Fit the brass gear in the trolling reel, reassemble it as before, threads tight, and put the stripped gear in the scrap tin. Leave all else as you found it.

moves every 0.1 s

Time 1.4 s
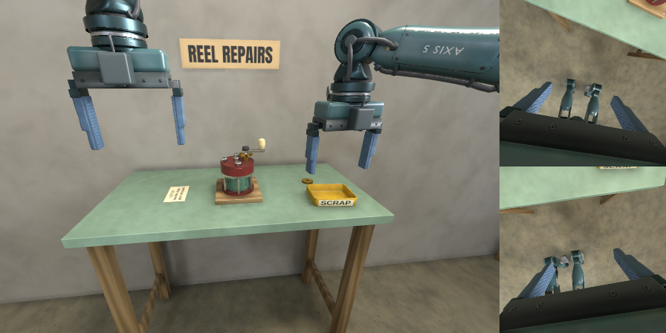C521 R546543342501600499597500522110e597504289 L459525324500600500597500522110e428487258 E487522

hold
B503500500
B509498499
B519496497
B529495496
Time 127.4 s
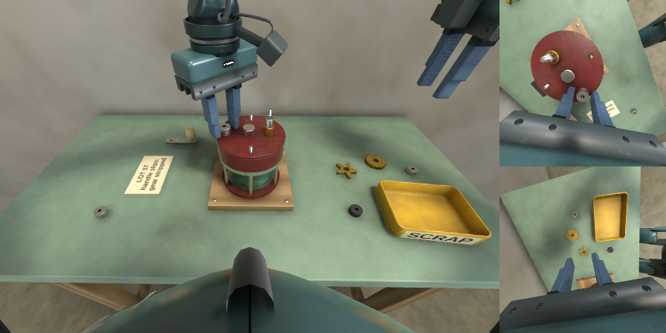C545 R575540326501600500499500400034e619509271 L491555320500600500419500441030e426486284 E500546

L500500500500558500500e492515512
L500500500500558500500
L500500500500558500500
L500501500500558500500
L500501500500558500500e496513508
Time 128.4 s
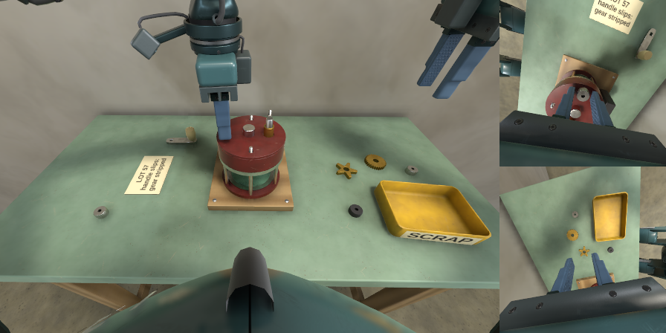C545 R575540326501600500499500400034e619509271 L491555320500600500501500600030e420502294 E500546

L500500500500558500500
L500500501500554500500
L500500500500534500500
L500500500500512500500
hold
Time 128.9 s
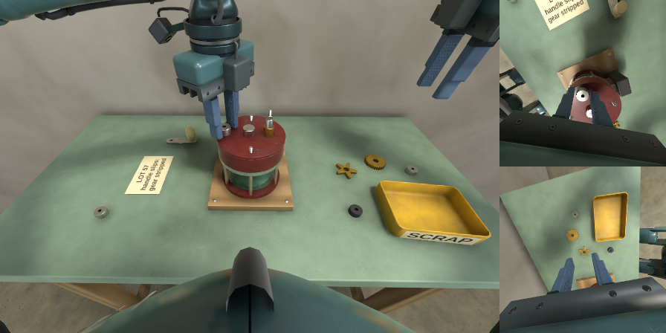C545 R575540326501600500499500400034e619510271 L491555320500600500560500580030e419508297 E500546

hold
hold
hold
L500501500
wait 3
L500500500500477500470e500492496
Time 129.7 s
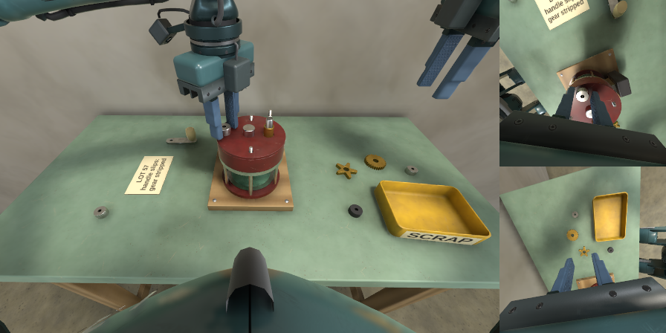C545 R575540326501600500499500400034e619509271 L491555320500600500560500580030e419508297 E500546

L500500500500454500500
L500499499500447500500
L500499500500446500500
L500499500500446500500e502485492
L500499500500446500500
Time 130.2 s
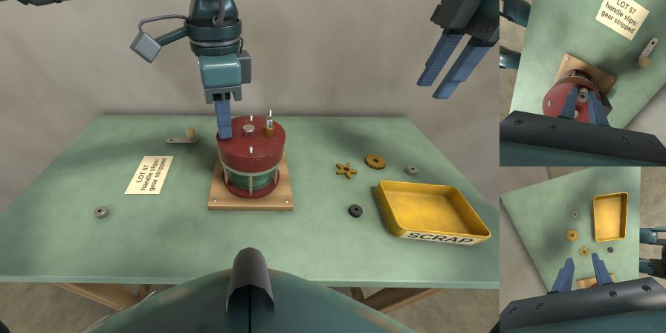C545 R575540326501600499499500400034e619509271 L491555320500600500469500595021e420501294 E500546

L500499500500446500500
L500499500500445500500
L500499500500445500500e505484490
L500499500500446500500
L500498500500446500500
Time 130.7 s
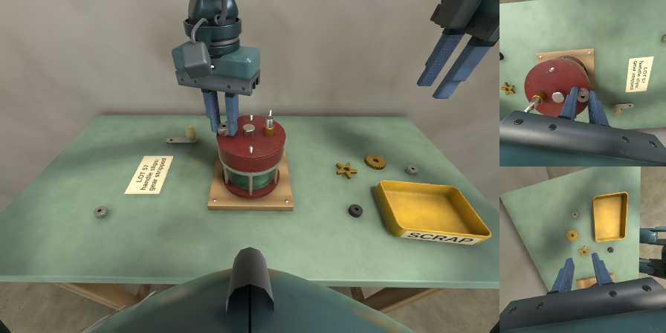C545 R575540326501600499499499400034e619509271 L490555320500600500402500522020e422493289 E500546

L500498500500446500500
L500498499500446500500
L500497499500446500500e509482487
L501497499500445500500
L501498500500446500500
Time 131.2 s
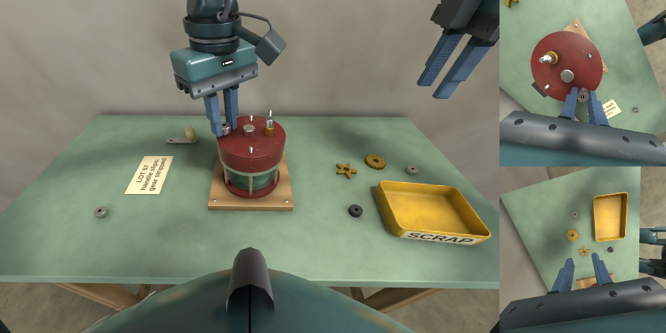C545 R575540326501600500499500400034e619509271 L490555320500600500424500434020e427485283 E500546

L500499500500446500500
L500499500500449500500
L500499500500469500500
L500499500500489500500
hold
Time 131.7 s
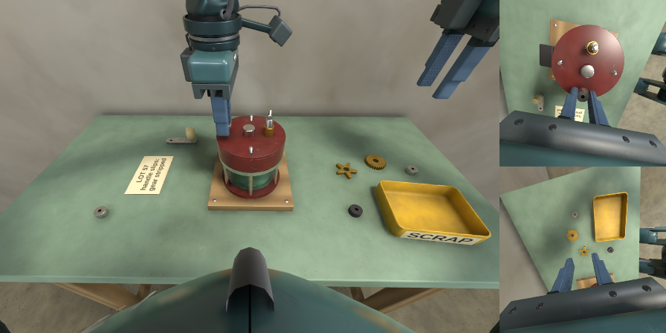C545 R575540326501600499499499400034e619509271 L490554320500600500495500400020e431480278 E500546

hold
R483495499 L500493500
R464491498 L497486500500502500500
R448492496 L482480500500511500500
R439496495e470481521 L464479500500522500500
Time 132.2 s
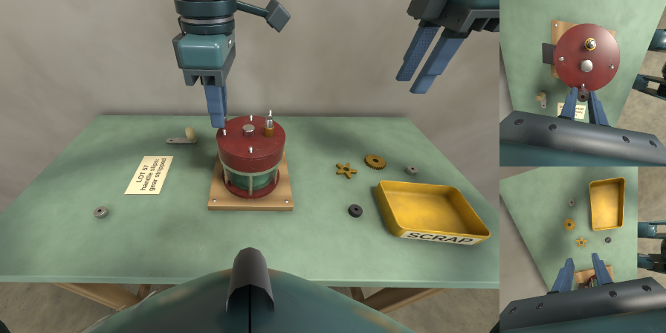C545 R561537325501600500499500400034e613505276 L487549320500600500487500401020e427479277 E500546

R433499495e465481522 L447487501500533500500
R433501495e460483523 L437496501500542500500
R434504495e458486522 L434505501500545501500e445525487
R434506495e455489521 L435512501500546501500e449529485
R434509495e452492520 L436520501500546501500e452534485
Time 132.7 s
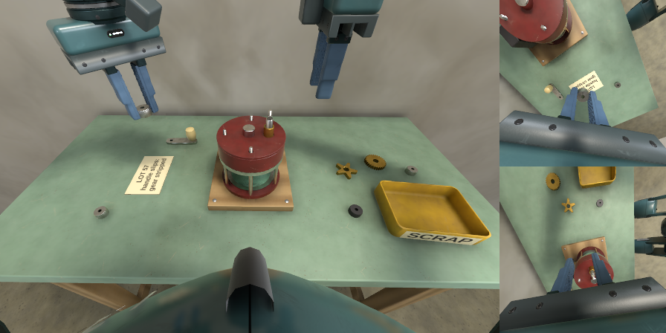C545 R528538322502600500499500400034e590496288 L458547321500600501428501430020e398491270 E500546

R437513495e452496517 L438527501500546501500e456538484
R449520496e461501514 L444535501500546501500e463539484
R465524497500500501500e473505511 L450542500500546501500e467545487
R483519499 L460550501500546501500e473544489
R495511500 L470556501500545501500
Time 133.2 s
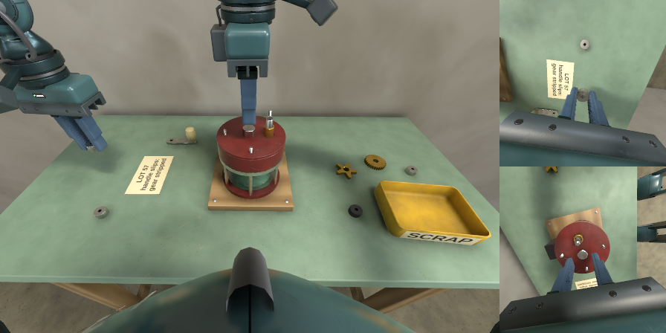C545 R501548320501600499499499400034e571497295 L425569321500600500402500519020e378514262 E500546

R501505501 L483551500500537500500e489530497
L492541500500528500500e493523499
R500500500 L497526500501515500500
L500514500
L501509500500501500500
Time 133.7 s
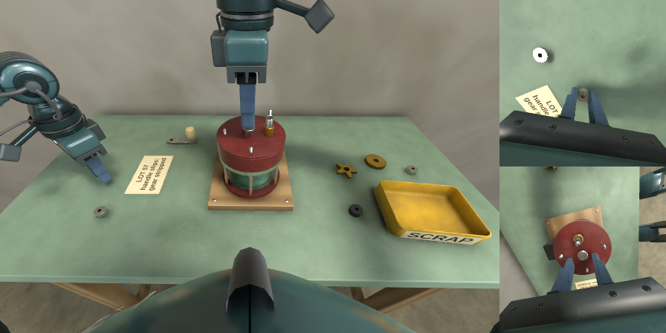C545 R501549320501600499499500400034e572497295 L420588321500600500419500558020e375524261 E500546

L500508500
hold
hold
hold
R501509500
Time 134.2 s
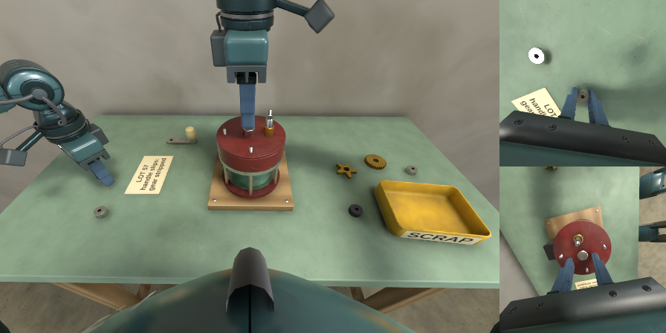C545 R501549320501600500499500400034e572497295 L420590321500600500419500559020e375524261 E500546

R501518500
R501517500
R501511500
R500506500
R500502500
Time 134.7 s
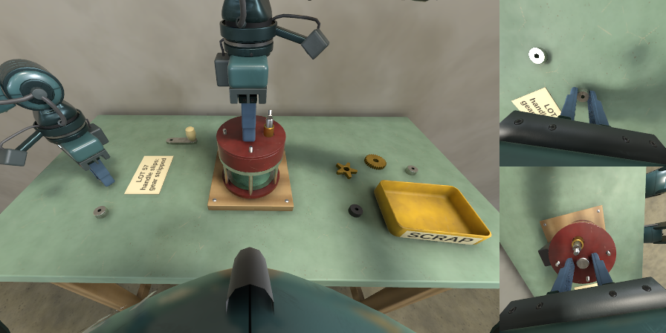C545 R501556320501600500499500400034e573500297 L420590321500600500419500559020e375524261 E500546

hold
hold
R500500500500500500466 L500500500500500500528
hold
hold
hold
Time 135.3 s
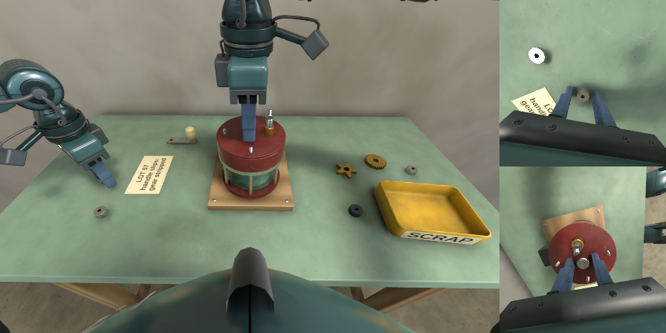C545 R501556320501600500499500400034e573500297 L420590321500600500419500559042e375524261 E500546

hold
hold
hold
hold
R500494500
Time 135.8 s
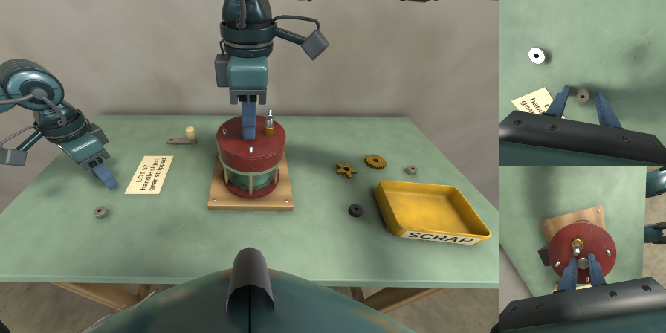C545 R501556320501600500499500400021e573500297 L420590321500600500419500559048e375524261 E500546

R500484500
R500475500
R500472500
R499471500 L500494500
R499472500 L500484500
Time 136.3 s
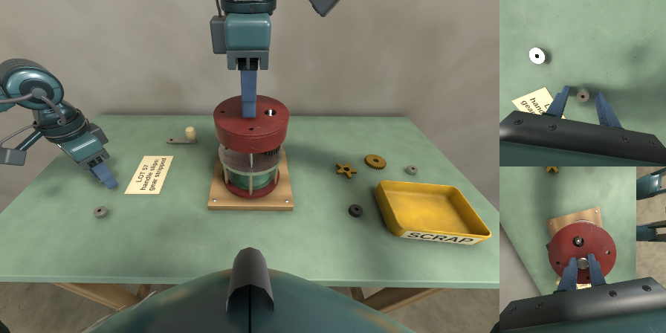C545 R501544320501600499499499400021e571496295 L420589321500600500419500559048e375524261 E500546

R500472500e494488493 L502469500500502500500
R500472500e494488492 L505453500500505500500
R507473505e498491494 L512444500500509500500
R519476514 L521443500500513500500
R533483524 L531447500500515501500
